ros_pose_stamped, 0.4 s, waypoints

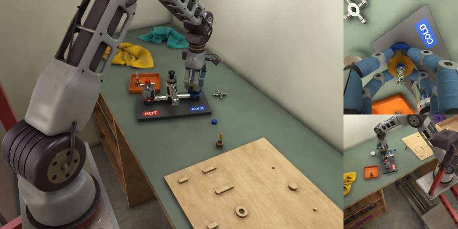R 830 296 84, 0 0 -100, -76 -65 0, 19, tips 19 -18 146, 18 17 145, -18 17 146, -18 -17 146. Base. Camera 348 -484 690, 34 69 -64, 90 -44 -1
pose: {position: {x: 0.8301, y: 0.2963, z: 0.0843}, orientation: {x: 0.907, y: -0.421, z: -0.002, w: 0.000}}
gripper: {position: 0.0190}
thumb: {thumb_x: 0.0188, thumb_y: -0.0177, thumb_z: 0.1456}
index: {index_x: 0.0184, index_y: 0.0173, index_z: 0.1453}
middle: {middle_x: -0.0184, middle_y: 0.0166, middle_z: 0.1458}
ring: {ring_x: -0.0184, ring_y: -0.0174, ring_z: 0.1457}
base: {forward: 0.0000, left: 0.0000, turn_left: 0.000}

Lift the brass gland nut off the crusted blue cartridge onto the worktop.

pose: {position: {x: 0.8298, y: 0.2962, z: 0.0885}, orientation: {x: 0.946, y: -0.323, z: -0.002, w: 0.001}}
gripper: {position: 0.0032}
thumb: {thumb_x: 0.0185, thumb_y: 0.0021, thumb_z: 0.1361}
index: {index_x: 0.0184, index_y: -0.0119, index_z: 0.1309}
middle: {middle_x: -0.0184, middle_y: -0.0135, middle_z: 0.1303}
ring: {ring_x: -0.0184, ring_y: 0.0126, ring_z: 0.1301}
base: {forward: 0.0001, left: 0.0000, turn_left: 0.000}
